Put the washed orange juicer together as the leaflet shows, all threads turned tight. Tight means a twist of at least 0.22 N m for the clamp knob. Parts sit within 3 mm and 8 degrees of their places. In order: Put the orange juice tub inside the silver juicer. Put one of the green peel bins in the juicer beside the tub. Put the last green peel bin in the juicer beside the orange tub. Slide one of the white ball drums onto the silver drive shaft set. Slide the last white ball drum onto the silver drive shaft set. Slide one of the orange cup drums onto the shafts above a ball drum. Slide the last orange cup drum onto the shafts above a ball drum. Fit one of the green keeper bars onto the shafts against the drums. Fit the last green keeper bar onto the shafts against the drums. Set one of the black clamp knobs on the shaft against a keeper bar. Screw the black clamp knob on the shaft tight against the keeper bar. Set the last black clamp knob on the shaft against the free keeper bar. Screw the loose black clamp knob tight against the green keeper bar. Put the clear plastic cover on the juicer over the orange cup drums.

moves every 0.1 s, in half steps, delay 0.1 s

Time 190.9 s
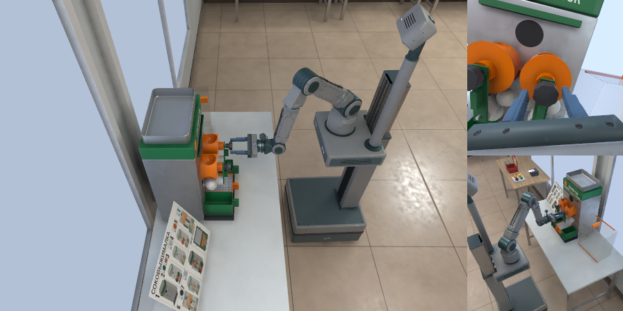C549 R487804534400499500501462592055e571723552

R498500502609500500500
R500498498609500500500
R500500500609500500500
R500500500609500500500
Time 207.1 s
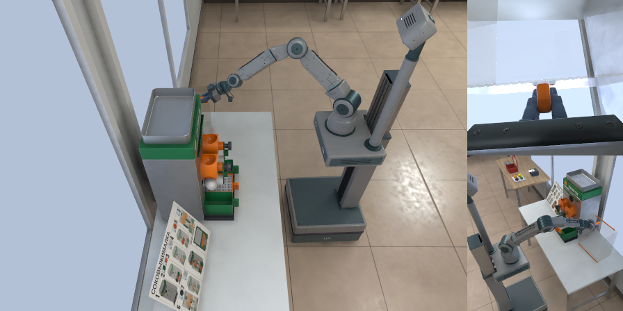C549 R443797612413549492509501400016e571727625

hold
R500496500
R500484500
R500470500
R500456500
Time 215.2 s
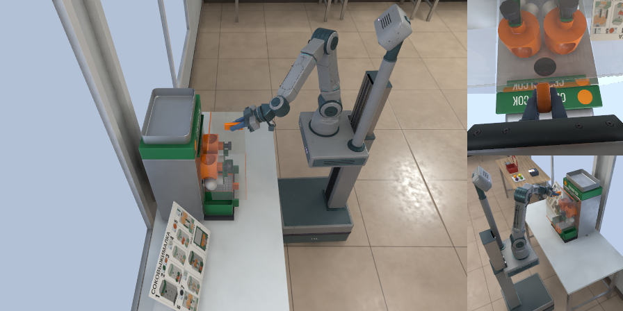C549 R489756518414550502498501400016e589691580

R460496504500500500500
R466496503
R476494502
R484498500
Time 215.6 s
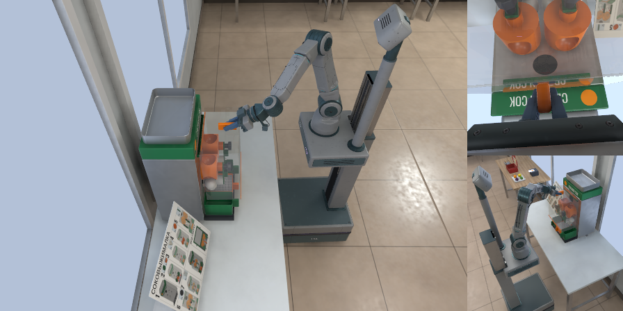C549 R481756518414551502498501400016e583693580

R490502500
R494506501
R498510502
R498514502
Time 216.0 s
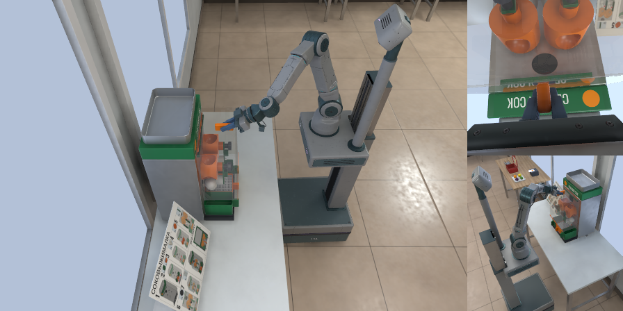C549 R478757518414550502498500400016e580694580

R500514502500500500500
R500512500
R502512502500500502500
R504510501e490504503
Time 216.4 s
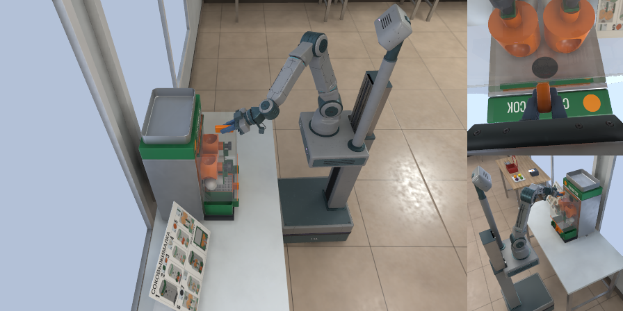C549 R478760518413550502498500400016e578695580

R504504501500500502500e493504505
Re498502502
hold
hold
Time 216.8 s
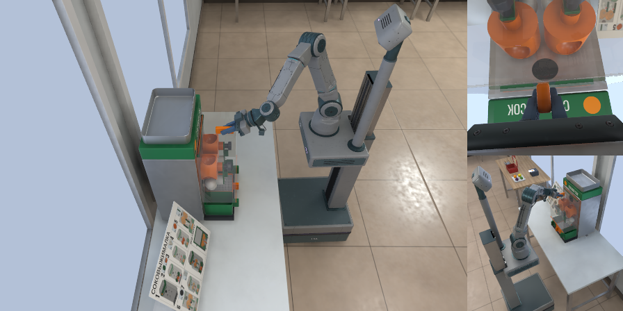C549 R479762518412548501498500400016e577695581

R500502500500500498539
hold
hold
hold
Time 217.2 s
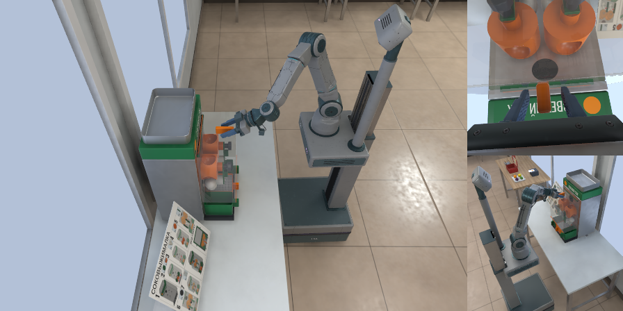C549 R479762518413548501498500400055e577696581

R512496502
R533488501
R551480500500500500540
R559476499500500500540
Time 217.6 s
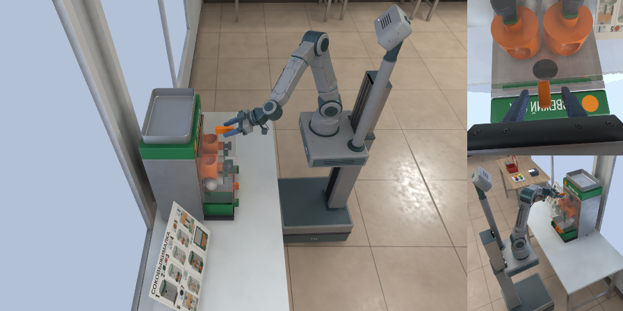C549 R483761518413549501498500400055e580694580

R565474500500500500540
R575470501502500500526
R585466499
R589464498
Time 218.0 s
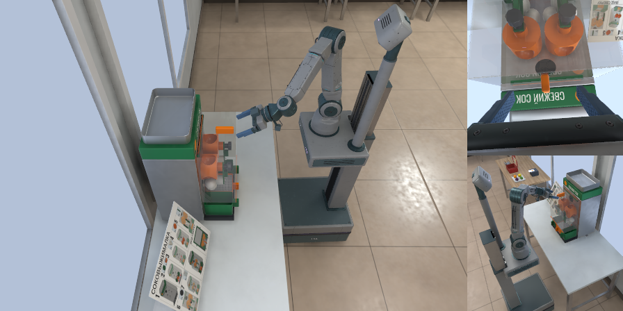C549 R498755518413549501499501400110e597690579

R575470501
R557476499
R534486499
R514494500
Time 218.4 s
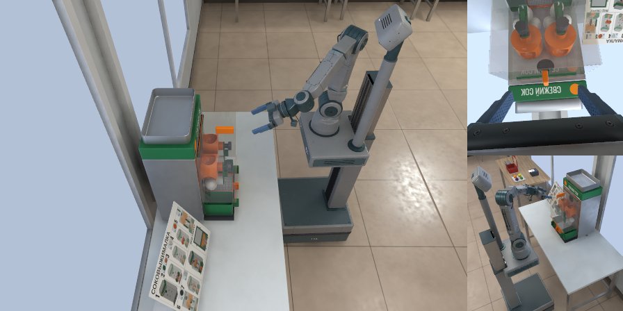C549 R513749518413548502499501400110e618688577

hold
hold
hold
hold
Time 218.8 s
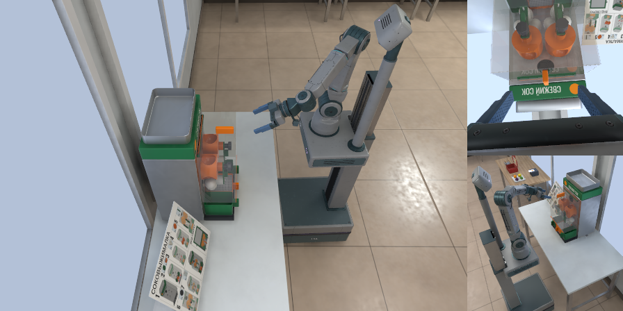C549 R514749518413549502498501400110e621688576

hold
hold
hold
hold
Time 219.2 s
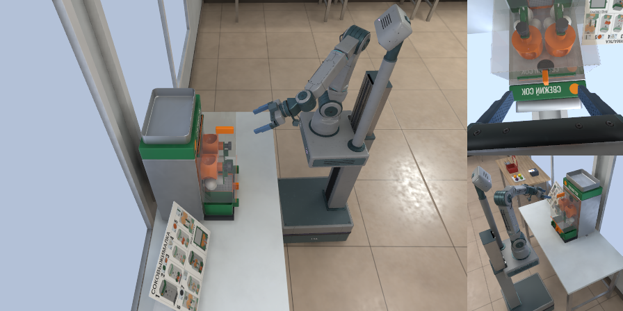C549 R514749518413549502498501400110e621688576

hold
hold
hold
hold
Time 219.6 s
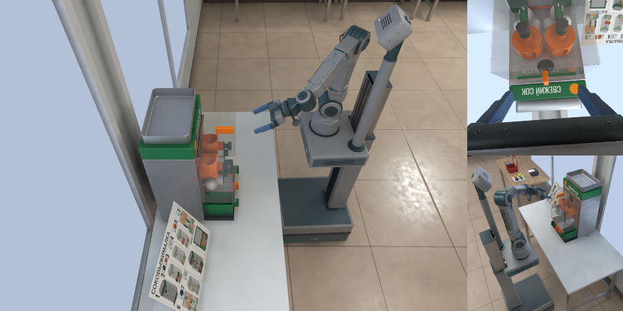C549 R514749518413549502498501400110e621688576

done
